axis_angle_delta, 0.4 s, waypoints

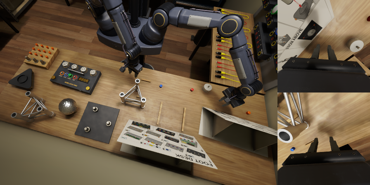R 326 89 90, 0 0 -100, -41 -91 0, 39. L 368 699 71, 0 0 -100, -81 -58 0, 26. Base. Camera 781 219 858, -39 -7 -92, -25 97 3

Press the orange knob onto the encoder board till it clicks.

right position: 0.0 0.0 0.0
left position: 0.0 0.1 0.0
base: 0.0 11.2 0.0
